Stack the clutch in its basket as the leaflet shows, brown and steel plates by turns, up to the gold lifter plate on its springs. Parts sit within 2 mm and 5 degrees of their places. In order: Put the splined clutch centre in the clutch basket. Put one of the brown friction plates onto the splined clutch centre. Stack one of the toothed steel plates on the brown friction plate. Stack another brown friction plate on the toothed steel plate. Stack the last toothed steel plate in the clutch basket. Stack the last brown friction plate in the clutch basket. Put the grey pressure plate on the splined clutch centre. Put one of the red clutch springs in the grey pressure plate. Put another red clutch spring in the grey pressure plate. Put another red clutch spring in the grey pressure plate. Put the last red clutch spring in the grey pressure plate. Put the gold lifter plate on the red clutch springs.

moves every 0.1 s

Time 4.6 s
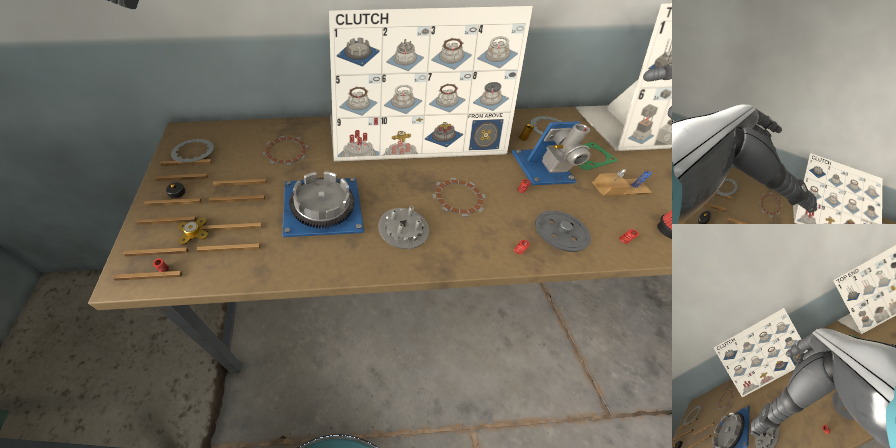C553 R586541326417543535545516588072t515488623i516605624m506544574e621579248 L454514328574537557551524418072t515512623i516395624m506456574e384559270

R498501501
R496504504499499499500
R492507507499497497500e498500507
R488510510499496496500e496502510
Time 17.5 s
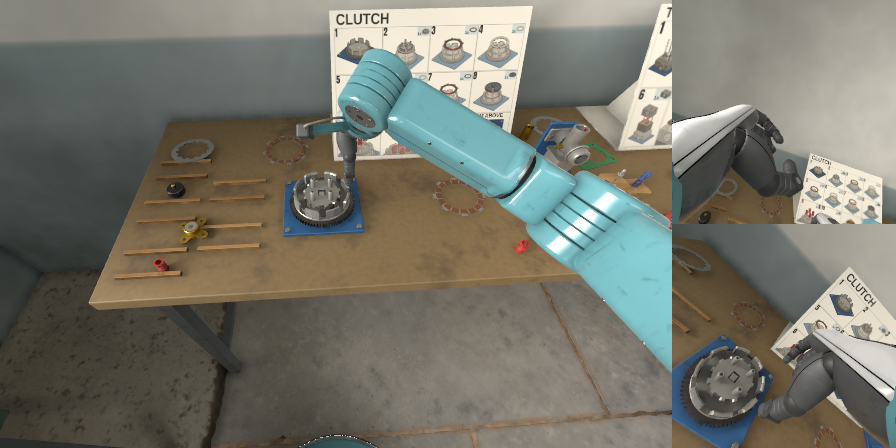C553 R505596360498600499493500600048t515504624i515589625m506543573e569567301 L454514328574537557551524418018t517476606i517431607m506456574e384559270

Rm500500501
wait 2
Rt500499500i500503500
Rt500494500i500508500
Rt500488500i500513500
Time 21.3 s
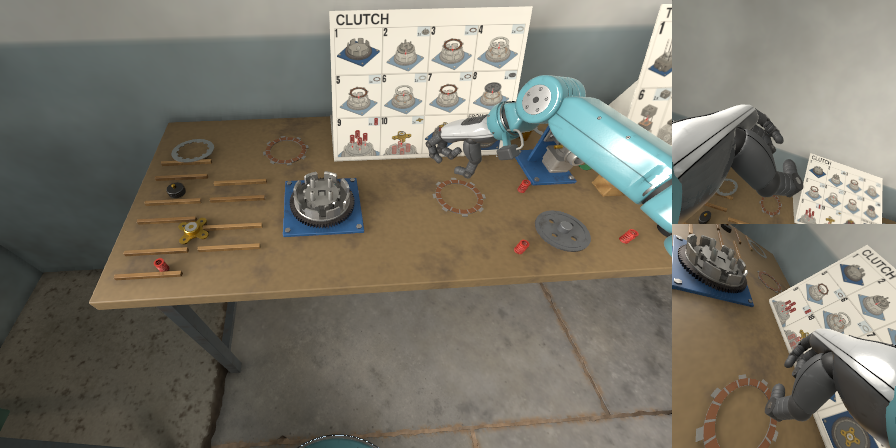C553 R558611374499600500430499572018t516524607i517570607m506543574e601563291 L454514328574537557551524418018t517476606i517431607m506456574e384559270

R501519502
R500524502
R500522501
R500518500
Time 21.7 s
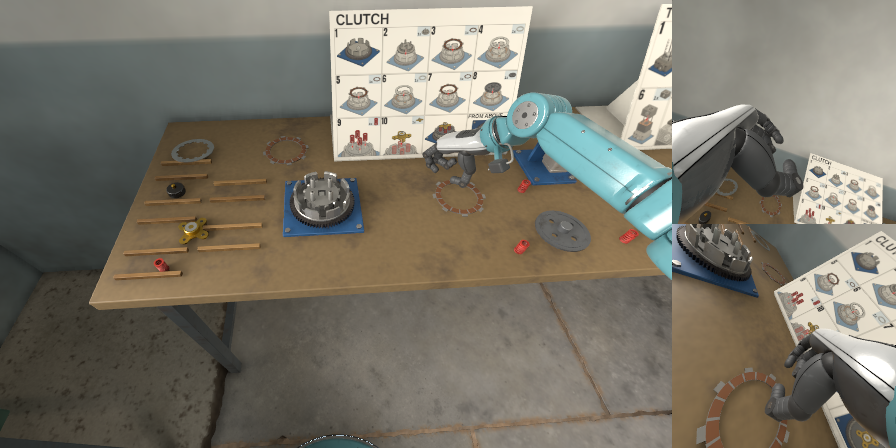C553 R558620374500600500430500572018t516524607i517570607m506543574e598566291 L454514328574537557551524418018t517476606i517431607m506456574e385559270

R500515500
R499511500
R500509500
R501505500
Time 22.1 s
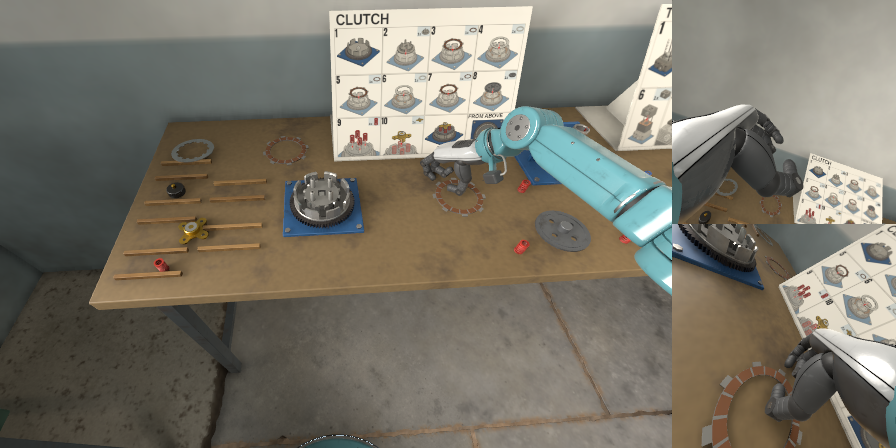C553 R558625374500600500430500572018t516523606i517569607m506543574e597568291 L454514328574537557551524418018t517476606i517431607m506456574e385559270

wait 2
Rt501503500i500498501
Rt501505500i500496501
hold
Ri500496501
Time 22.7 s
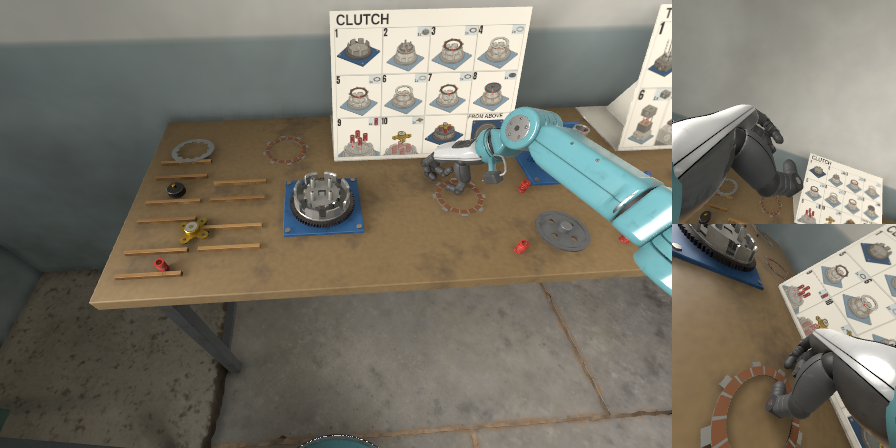C553 R558625374500600501430500572014t517526606i517567607m506543574e597568291 L454514328574537557551524418018t517476606i517431607m506456574e385559270

R501502499t500502500i500496500
Ri500495500
Rt500502500
Rt500503500i500496501
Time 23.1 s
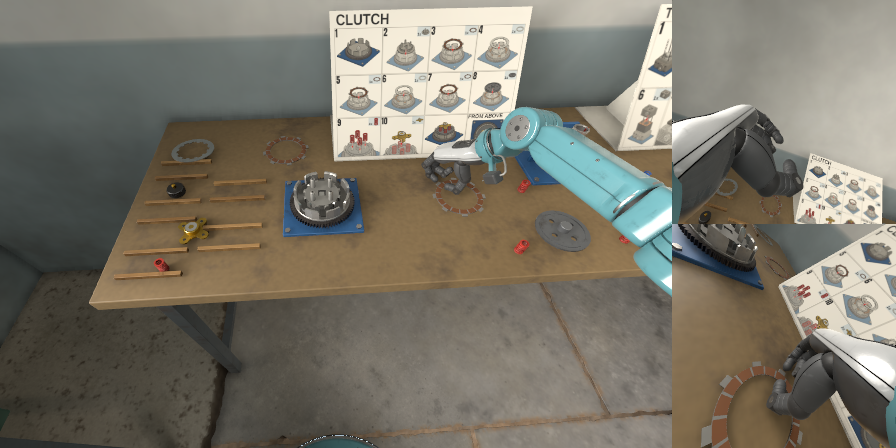C553 R558625374500600500430500572009t517529606i518563607m506543574e597568291 L454514328574537557551524418018t517476606i517431607m506456574e385559270

Rt500503500i500496501
Rt500503500i500496500
R501503499i500495500
R501503499t501502498i501497498m500500499
Rt501507496i501493496m500500497
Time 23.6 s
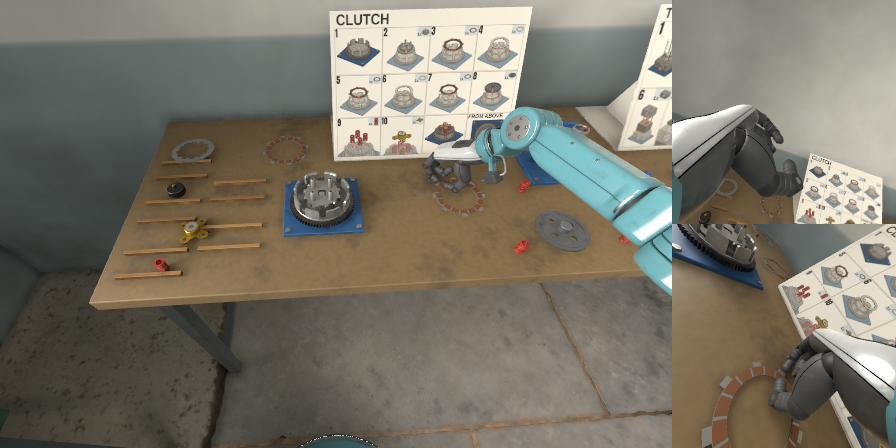C553 R558625374500600501430500572005t518531607i518560608m506543574e597568291 L454514328574537557551524418018t517476606i517431607m506456574e385559270

Rt501510495i502491495
R501502499i502490495m500500497
Rt501511495i502489495m500500497
Rm500500497
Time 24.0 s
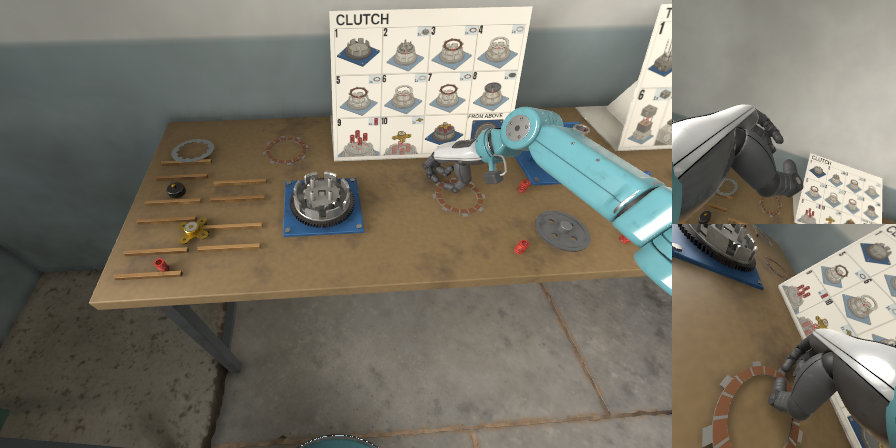C553 R558625374500600500430500572005t518532607i518560608m506543570e597568291 L454514328574537557551524418018t517476606i517431607m506456574e385559270

Rm500500497
hold
R500500500m500500497
R501497500
R501493500
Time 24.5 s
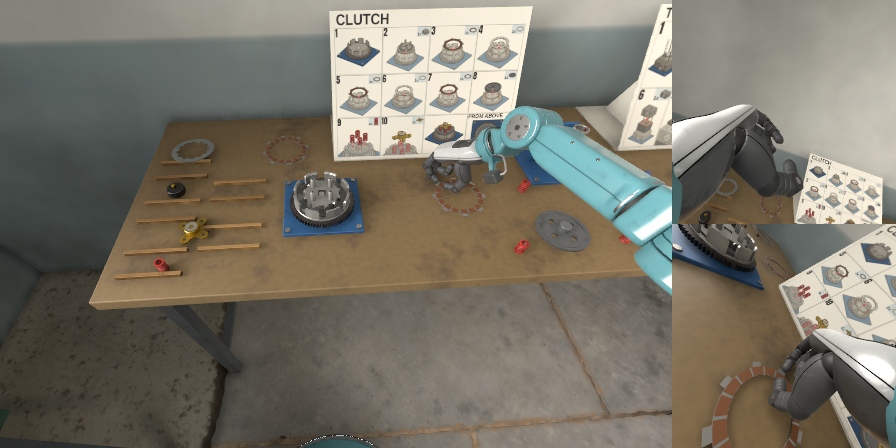C553 R558624374500600500430500572005t518532607i518560608m506544566e597568291 L454514328574537557551524418018t517476606i517431607m506456574e384559270

R501486500m500500497
R498480500
R488475500499503500500
R476473499499507500500m500501499
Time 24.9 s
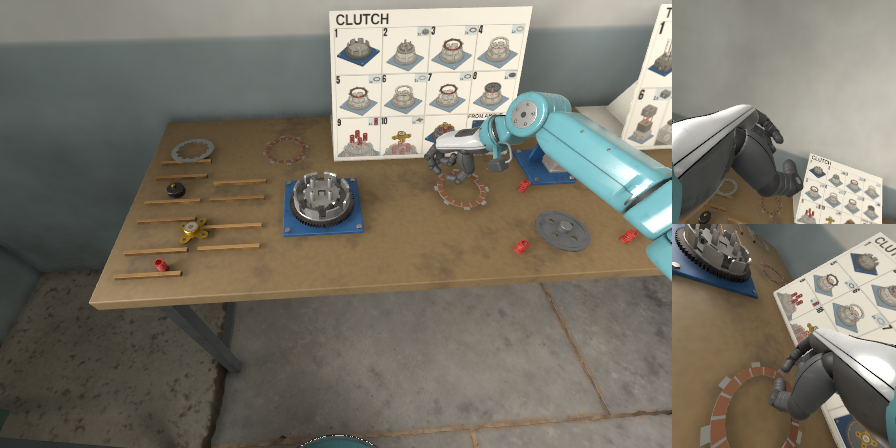C553 R557617374500600500431500573005t518532607i518559608m506544563e598565291 L454514328574537557551524418018t517476606i517431607m506456574e384559270

R466475498500511499500
R461478497500513499500
R458481497499513500500
R456483498499513500500
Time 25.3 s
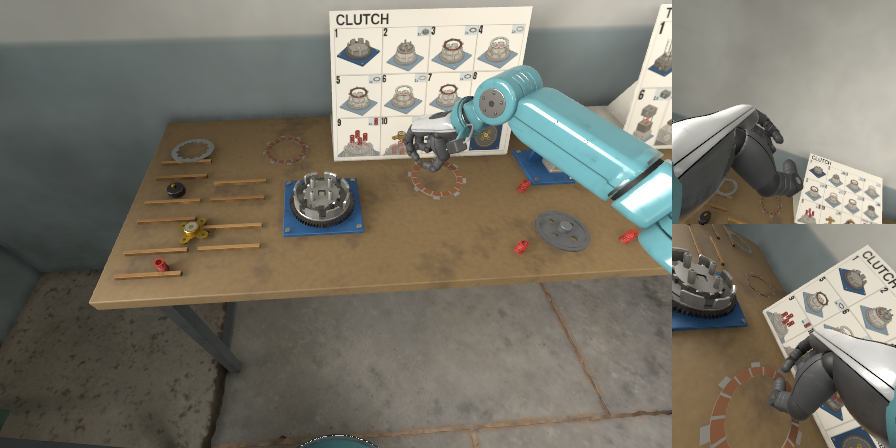C553 R541607373501600499445501583005t518532607i518559608m506544563e595563294 L454514328574537557551524418018t517476606i517431607m506456574e384559270

R455486497500514500500
R455489497500514500500
R454494497499514500500e468497514
R454498497499514500500
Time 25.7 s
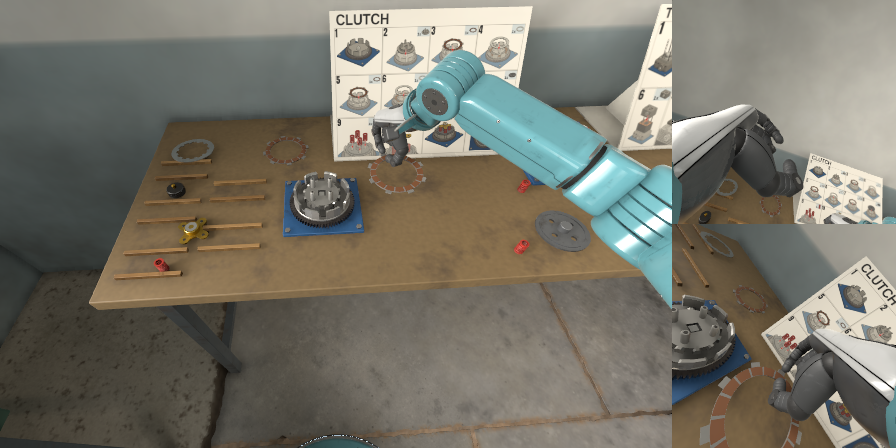C553 R522603372501600498463502593005t518532607i518559608m506544563e583562300 L454514328574537557551524418018t517476606i517431607m506456574e384559270

R454502497500514499500
R454505497500514499500
R456507497500514500500
R459508497500513500500
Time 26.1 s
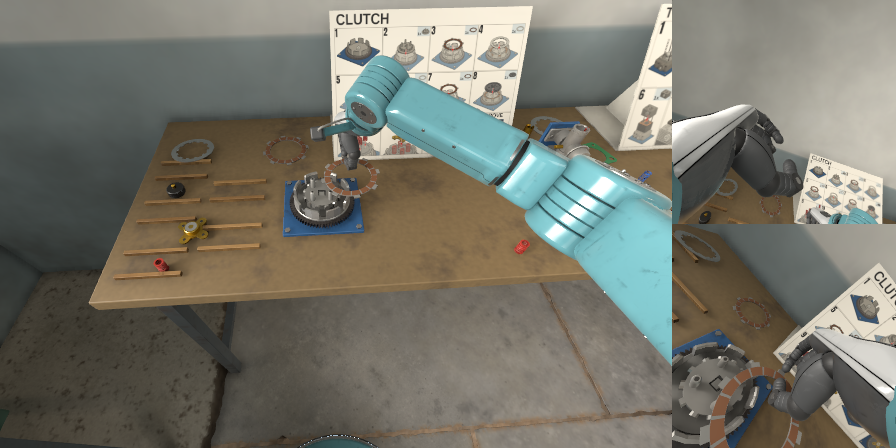C553 R503604370501600497483503598005t518532607i518559608m506544563e565562303 L454514328574537557551524418018t517476606i517431607m506456574e385559270

R469506497500510500500
R480503498500506500500
R490502499500503500500
R495502500500502500500
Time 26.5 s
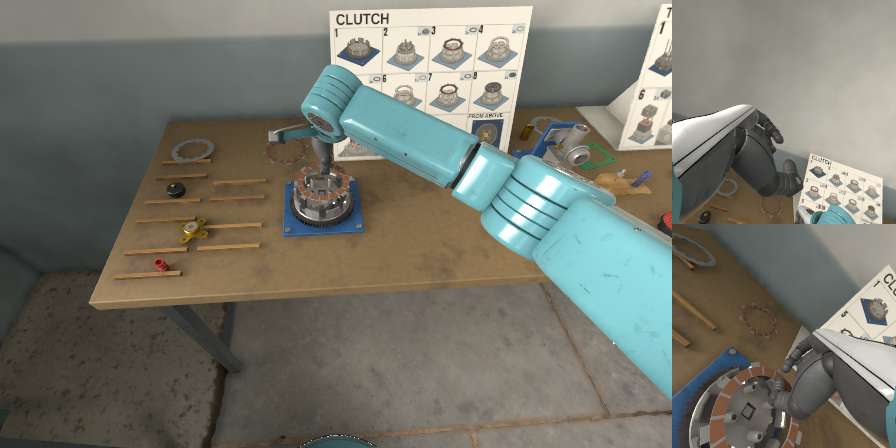C553 R494606370501600497493503600005t518532607i518559608m506544563e554562303 L454514328574537557551524418018t517476606i517431607m506456574e385559270

hold
hold
hold
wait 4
R500501500
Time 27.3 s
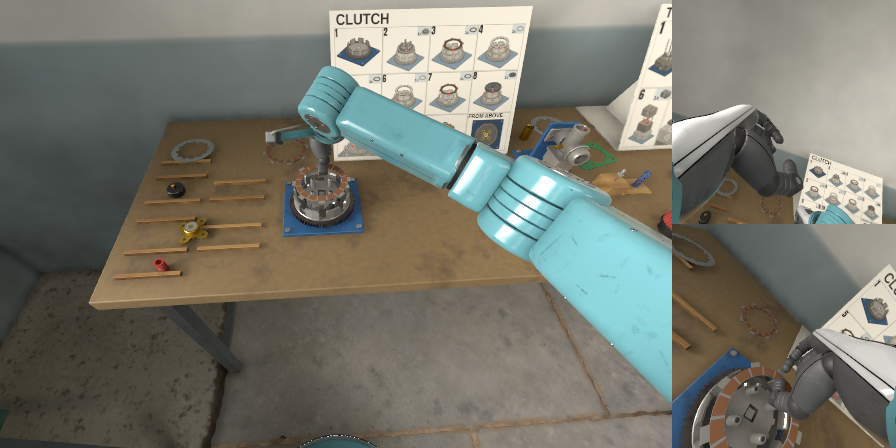C553 R493606370501600497494503600005t518532607i518559608m506544563e553562303 L454514328574537557551524418018t517476606i517431607m506456574e384559270

R500503500499500501500
R500505500499499502500t500511493
R500506500499499502500
R500506500499499502500
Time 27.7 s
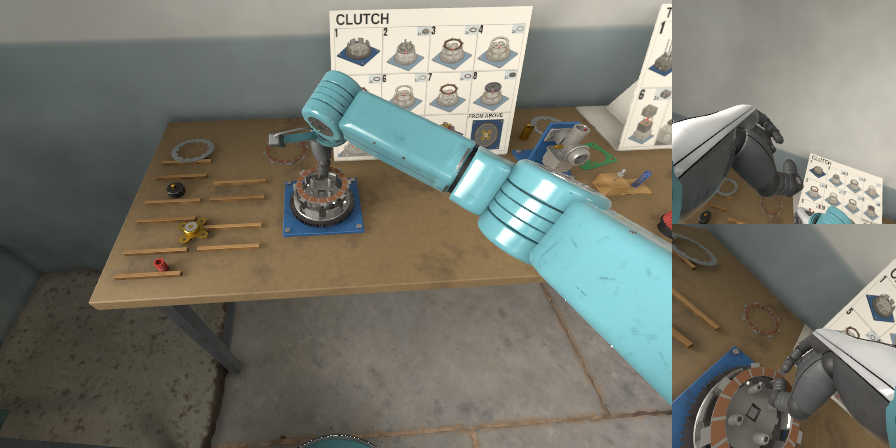C553 R493609369499600496493504600005t518532607i518559608m506544563e554563303 L454514328574537557551524418018t517476606i517431607m506456574e384559270

R499505500499500502500
R500505500499500502500
R500505500
R500506500
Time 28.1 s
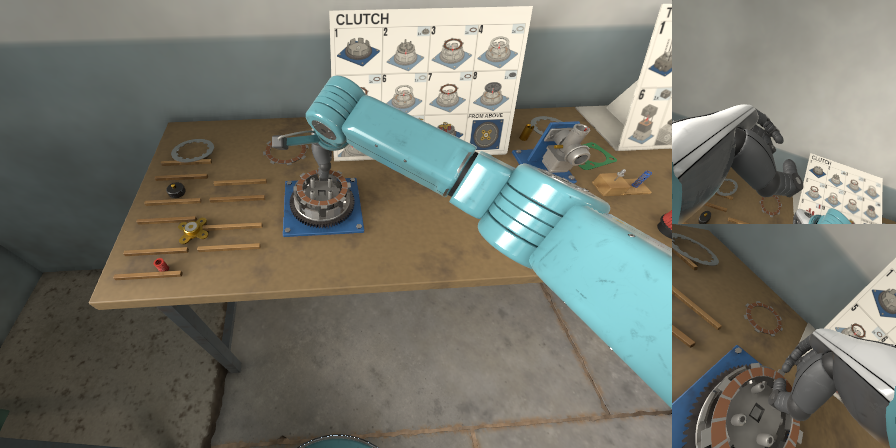C553 R493610369497600494493505600005t518532607i518559608m506544563e554565303 L454514328574537557551524418018t517476606i517431607m506456574e384559270

R500506500
R500506500
R500505500
R500505500
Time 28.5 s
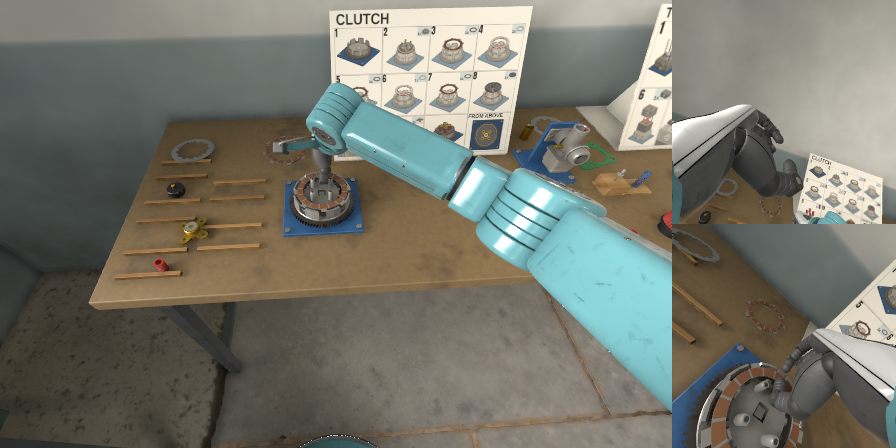C553 R493613369497600494493505600005t518532607i518559608m506544563e554566302 L454514328574537557551524418018t517476606i517431607m506456574e384559270

R500506500
R500505500
Re502498501
hold
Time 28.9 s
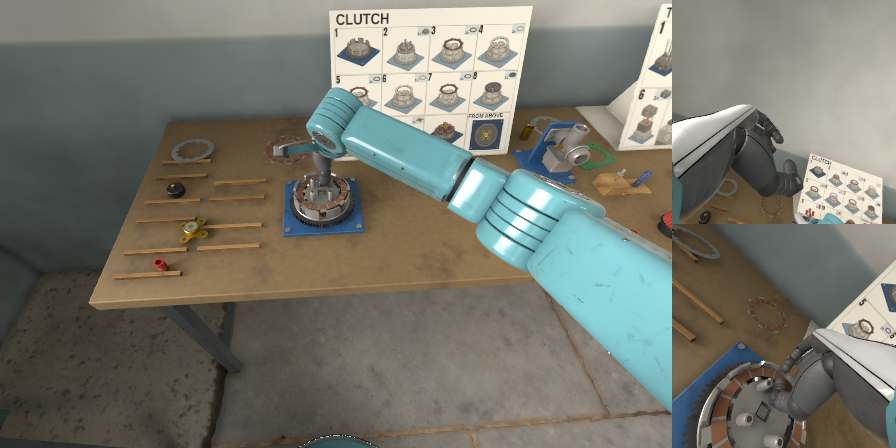C553 R493614370497600495493505600005t518532607i518560608m506544563e554566302 L454514328574537557551524418018t517476606i517431607m506456574e385559270

hold
hold
Rt500506497i501494497
Rt499500500i500499500
Rt500499500i500501500
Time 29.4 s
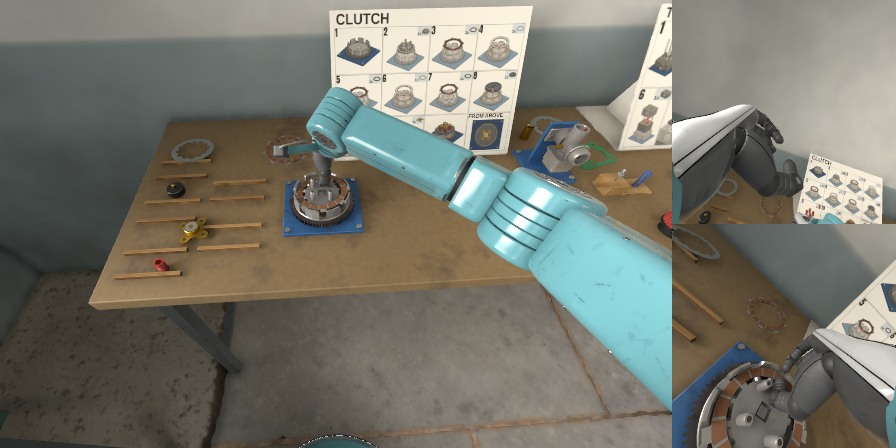C553 R493614369496600494493505600005t518532607i518560608m506544563e554565302 L454514328574537557551524418018t517476606i517431607m506456574e385559270

Rt500498500i500502500
Rt500497500i500503500
Rt500496500i500504500
Rt499493500i499506499m500499504
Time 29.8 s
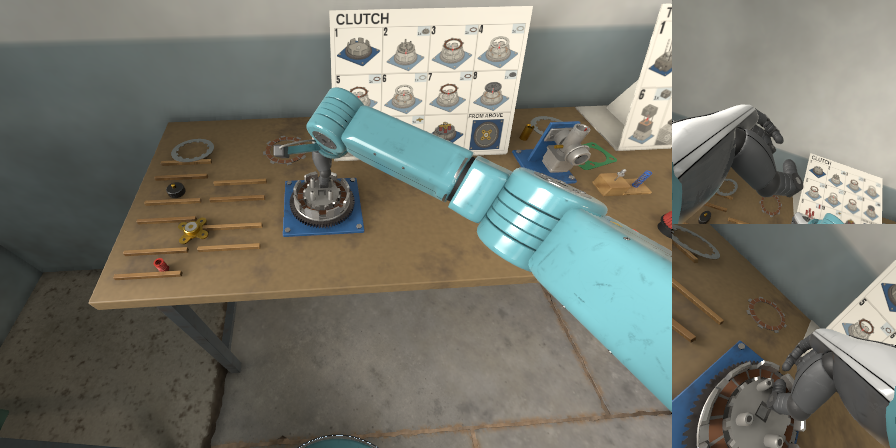C553 R493614369497600494493505600010t518529606i518563608m506544563e554565302 L454514328574537557551524418018t517476606i517431607m506456574e385559270

Rt499494500m500498507
Rt499495500m500498507
Ri500501500m500500506
Rt500499500m500501505
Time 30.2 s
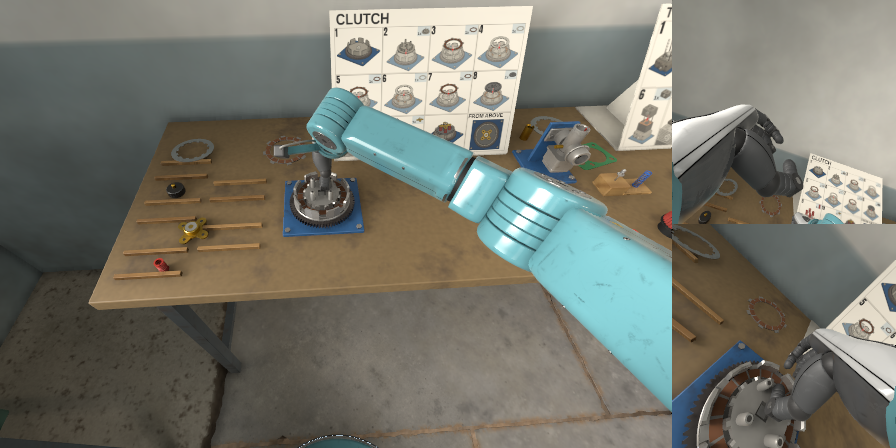C553 R493614369497600494493505600017t517523606i517567608m506542570e554565302 L454514328574537557551524418018t517476606i517431607m506456574e385559270

Rt500502500
hold
Rm500500501
Rt501502500
R500494500t500498500i499503500 Lt500499500i500501500
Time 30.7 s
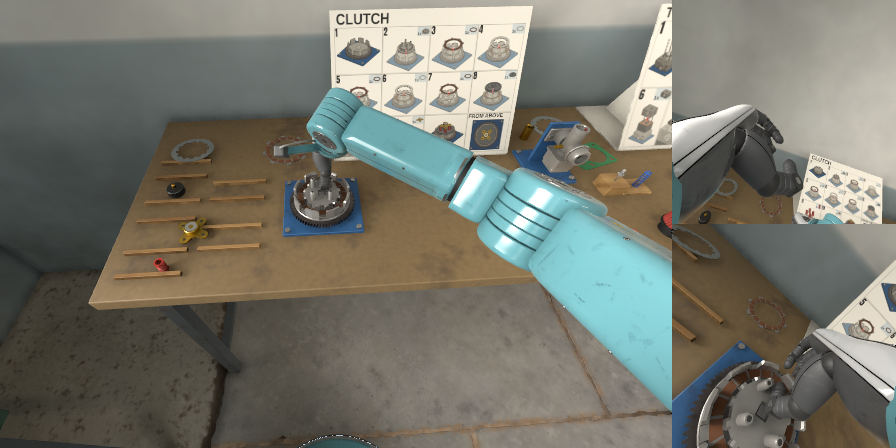C553 R493614369497600494493505600015t517526606i517567608m506543574e554565302 L454514328574537557551524418018t517476606i517431607m506456574e385559270

R500484500 Lt500496499i500503499m500500498
R504474499501500500500t500498500i500502500 Lt500498500i500501500m500500499
R511470498502500500500 Lt500495499i500504499m500500498
R520466497504501500500 Lt500501500i500499501m500500501
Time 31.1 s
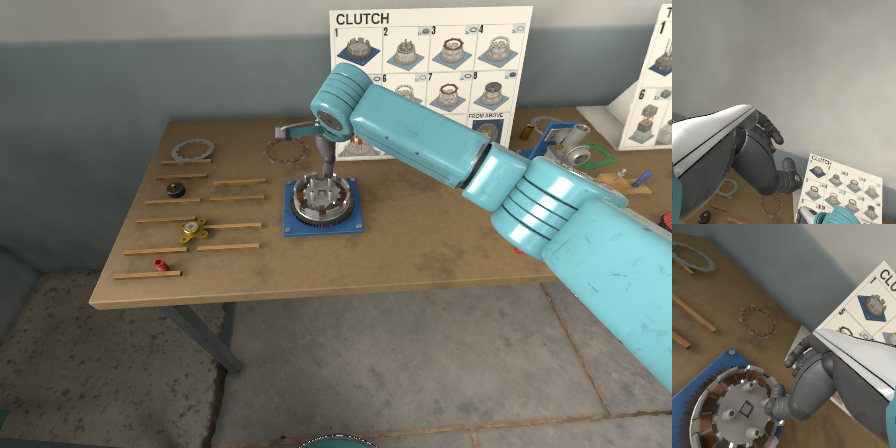C553 R495605369497600496493504600018t517523606i517570608m506543574e558563303 L454514328574537557551524418014t517473606i517433607m506456573e385559270

R529461495506501500500
R534458493506501500500
R536457492506501499500e538486499
R536458493507501499500e536484498
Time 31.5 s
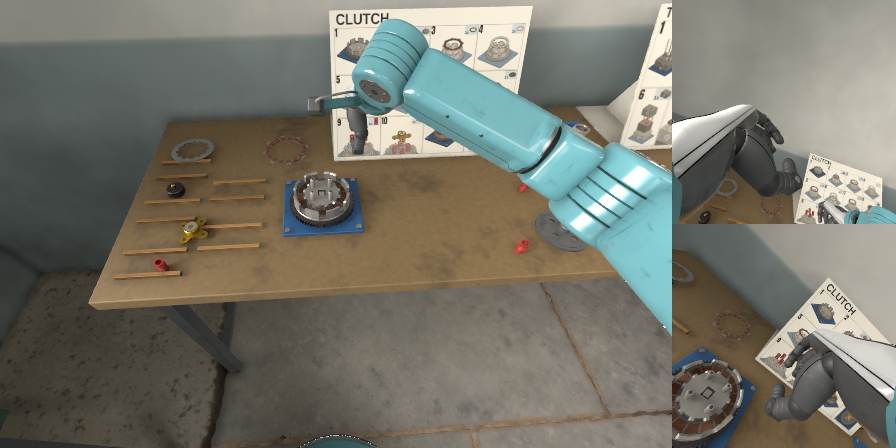C553 R508588367497600506494494600018t517523606i517570608m506543574e573559304 L454514328574537556551524417015t517475606i517432608m506456574e384559270

R536458493507501499500e534484496
R538459493507502499500
R540461492507502499500
R543467491508501499500
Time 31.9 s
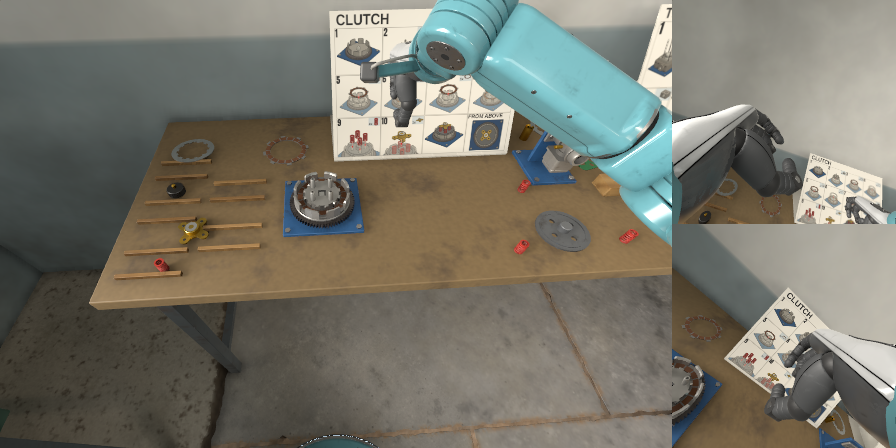C553 R526569364498598519497481598018t517523606i517570608m506543574e588554301 L454514328574537556551524417015t517475606i517432608m506456574e384559270

R547473491509501499500
R551481490510502499500
R553488490510502499500e547498468
R554494490510502499500e547497462
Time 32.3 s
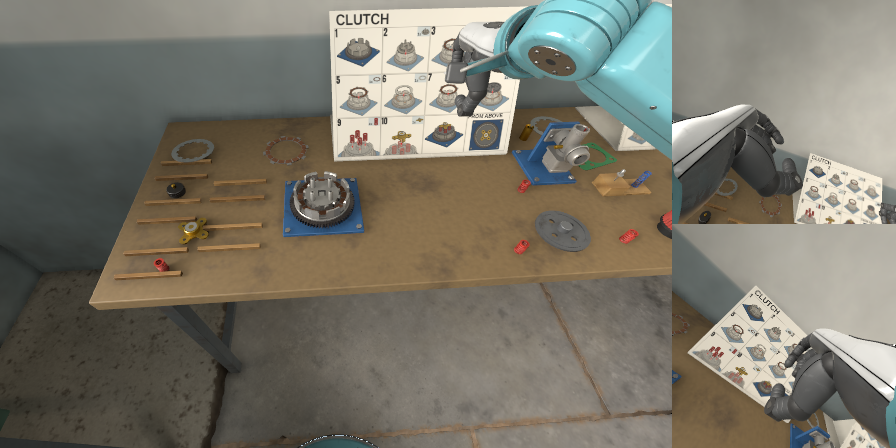C553 R548562360500594533498467594018t517523606i517570608m506543574e606552291 L454514328574537556551524417015t517475606i517432608m506456574e384559270

R554497490510502498500e545496457
R548499490509502498500
R537499492507501499500
R523500496505500500500
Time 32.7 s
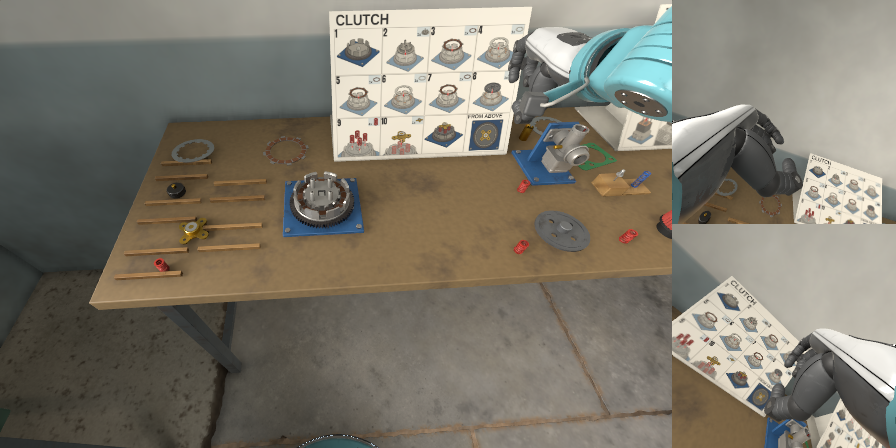C553 R566561357502589545499455590018t517523606i517570608m506543574e622550274 L453514328574537556551524417015t517475606i517432608m506456574e384559270

R510500499
hold
hold
hold
B503498500
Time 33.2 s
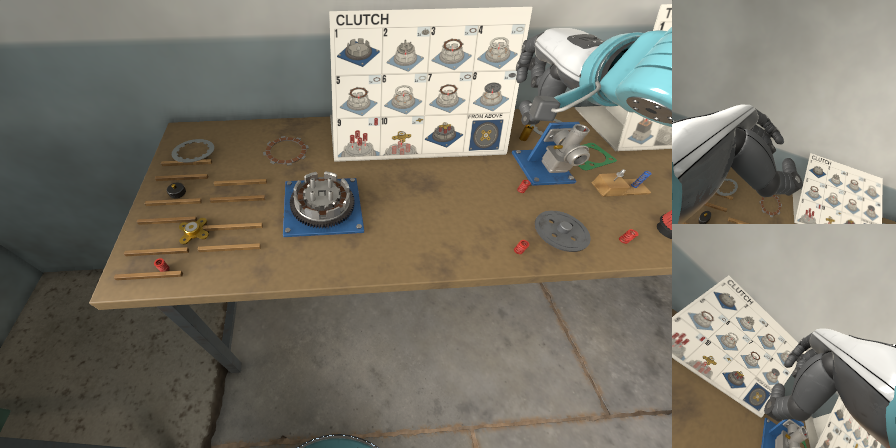C553 R568561357502589546499454589018t517523606i517570608m506543574e624550271 L454514328574537557551524418015t517475606i517432608m506456574e384559270

B512493500
B524486500
B536478500
B545473500
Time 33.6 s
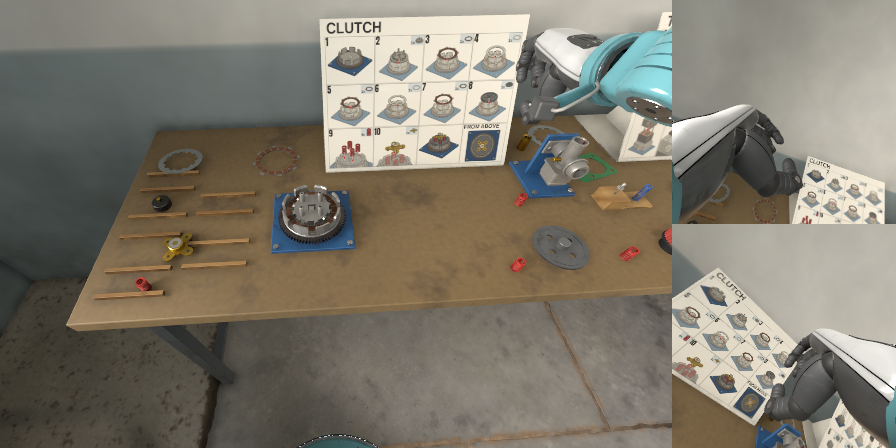C553 R568561357502589546499454589018t517523606i517570608m506543574e623550269 L454514328574537557551524418016t517475606i517432608m506456574e383559267

B550470500
B551470499
B548472499
B542475500
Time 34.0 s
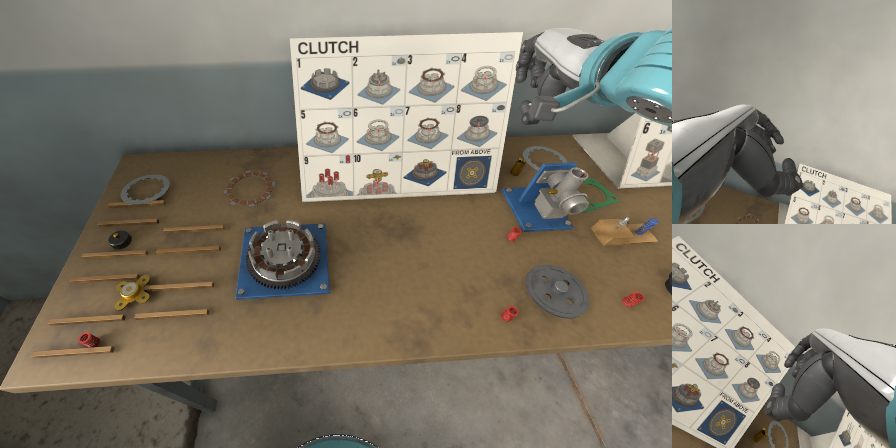C553 R567561357502589545499455589018t517523606i517570608m506543574e622550269 L454515328574537556551524418016t517475606i517432608m506456574e383559267

B532481500
B520488500
B508495500
hold
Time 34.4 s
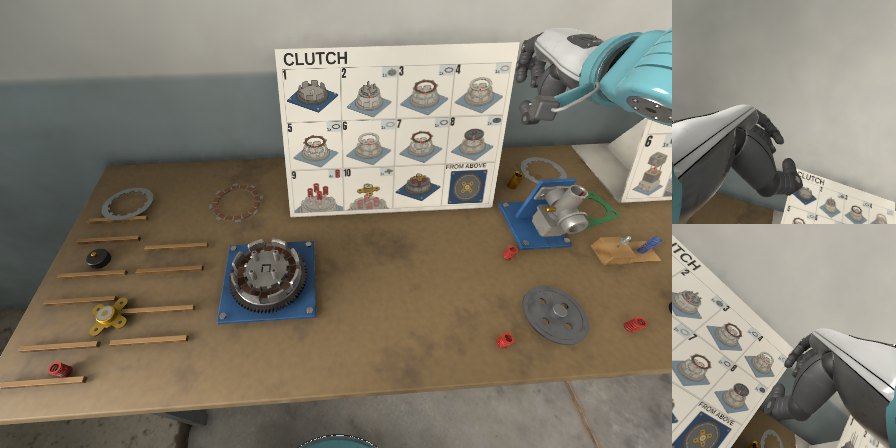C553 R567561357502589545499455589018t517523606i517570608m506543574e624550271 L454514328574537556551524418016t517475606i517432608m506456574e384559270

hold
hold
hold
hold
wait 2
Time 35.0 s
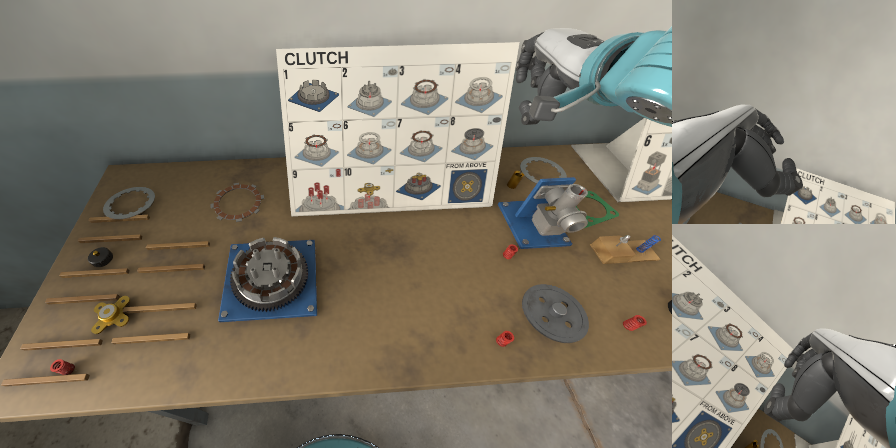C553 R568561357502589546499454589018t517523606i517570608m506543574e624550271 L454514328574537557551524418016t517475606i517432608m506456574e384559270

L499500502
L496501507498498500500
L493503514497497500500
L489506522495495499500
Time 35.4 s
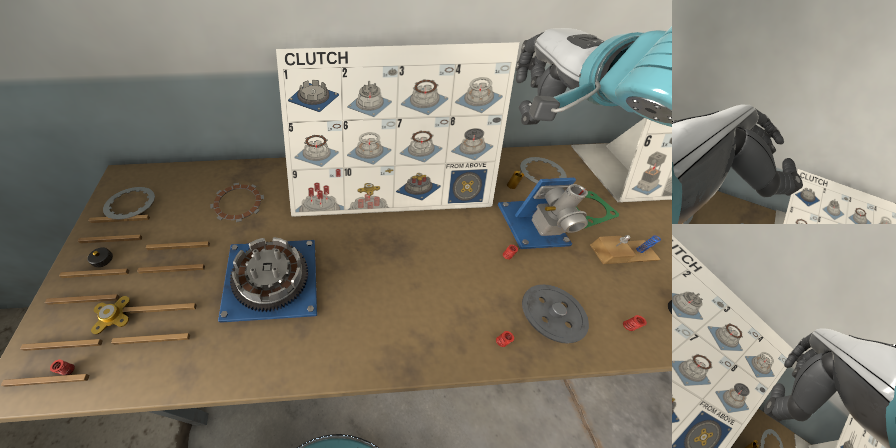C553 R568561357502589546499454589018t517523606i517570608m506543574e624550271 L452515331572538557553522418016t517475606i517432608m506456574e385559270

L485510529493493499500
L481513534491492500500
L478517539489491500500
L474522543488489501500
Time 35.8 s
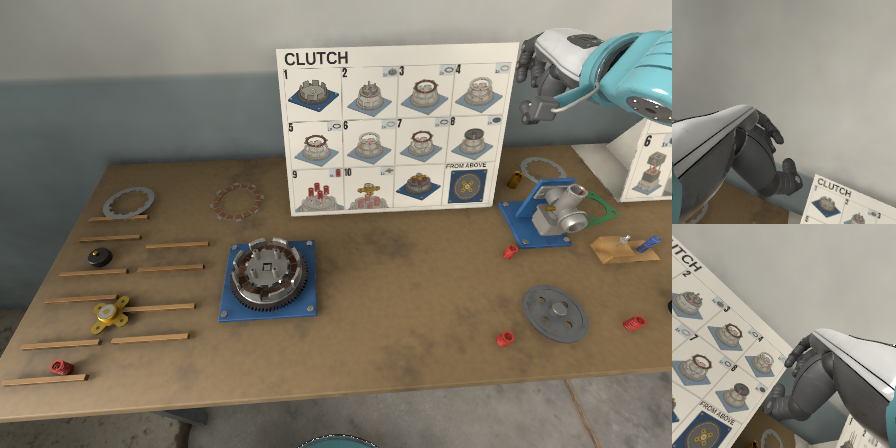C553 R568561357502589546499454589018t517523606i517570608m506543574e624550271 L444521345566545560562511422016t517475606i517432608m506456574e387558273

L472529545486488502500
L469536545484487503500e512500512
L466542543483486504500e514500513
L465548539482485505500
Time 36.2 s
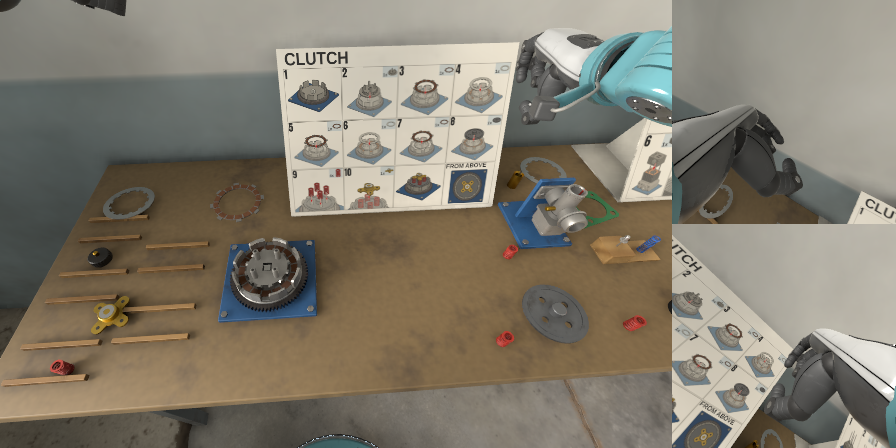C553 R568561357502589546499454589018t517523606i517570608m506543574e624550271 L430536363554561558575497434016t517475606i517432608m506456574e391558277

L464552534480485506500
L463555528479486507500
L462556521479486508500
L461555513479487509500
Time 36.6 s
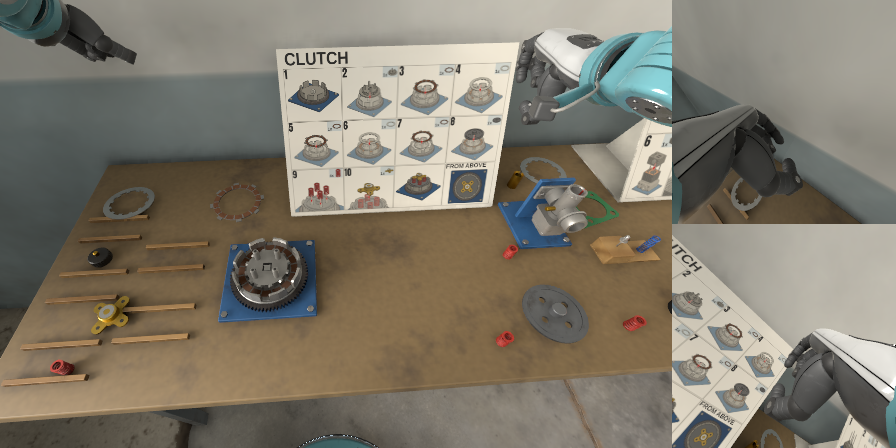C553 R567561357502589546499454589018t517523606i517570608m506543574e624550271 L414559375537581546587487453016t517475606i517432608m506456574e397556282

L461553505479487510500
L462549498479487510500
L465544492479488510500
L467537488481489509500
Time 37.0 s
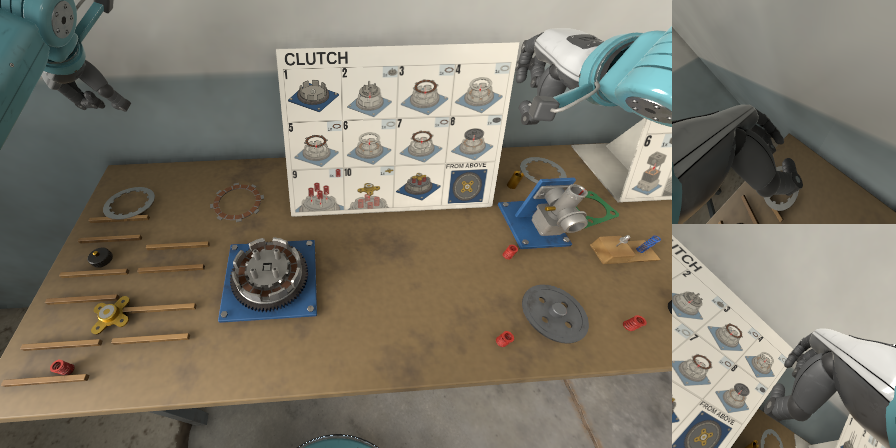C553 R567561357502589546499454589018t517523606i517570608m506543574e624550271 L398581374519596523596488473016t517475606i517432608m506456574e402554287

L469532485483491509500
L472526483484491508500
L476520483486492507500
L480515484488493506500
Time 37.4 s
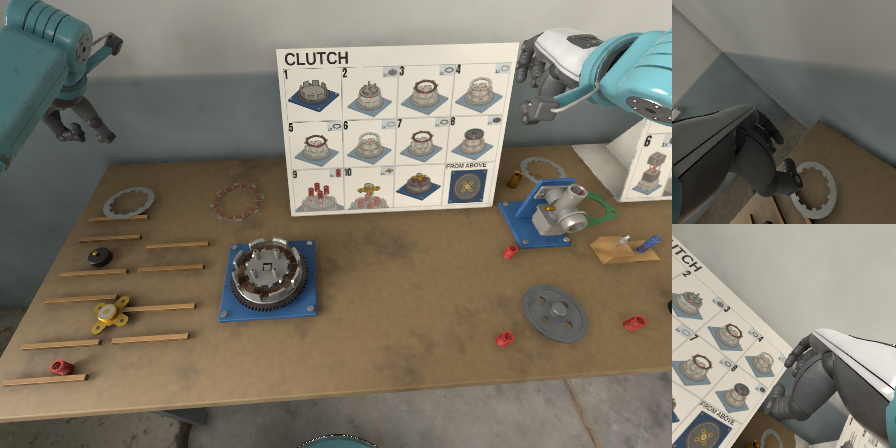C553 R568561357502589546499454589018t517523606i517570608m506543574e624550271 L386591367508600504599493487016t517475606i517432608m506456574e406553290

L484511486490495505500
L488507489493496504500
L492505493496498503500
L497502497498499501500
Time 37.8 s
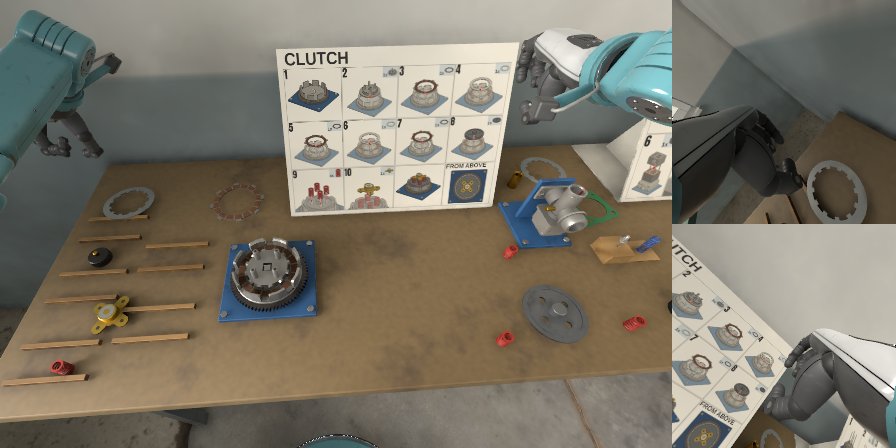C553 R567561357502589546499454589018t517523606i517570608m506543574e624550271 L380596361501600491600499494016t517475606i517432608m506456574e408552291

L499501499
hold
hold
L500511500
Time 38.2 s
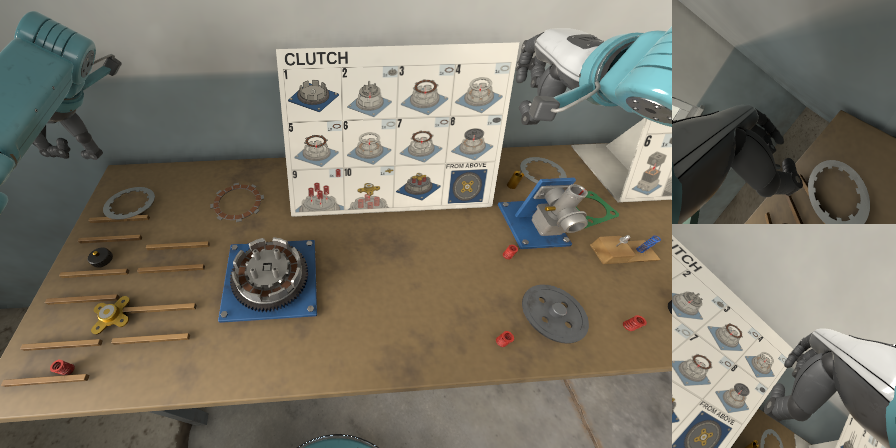C553 R568561357502589546499454589018t517523606i517570608m506543574e624550271 L379596361501599490600498495016t517475606i517432608m506456574e408552291

L500522500
L500530500
L500530500
L500523500500500501500
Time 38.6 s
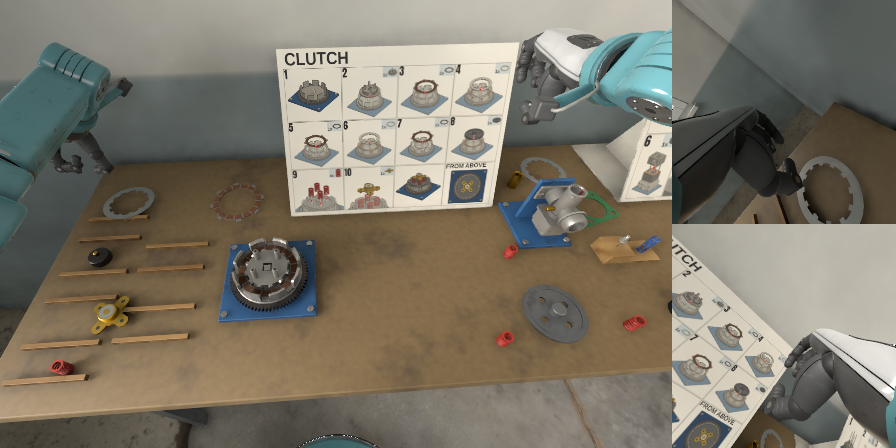C553 R568561357502589546499454589018t517523606i517570608m506543574e624550271 L379607361501599490600498495016t517475606i517432608m506456574e411556291

L500514500
L500507500
L500504500
L500502500
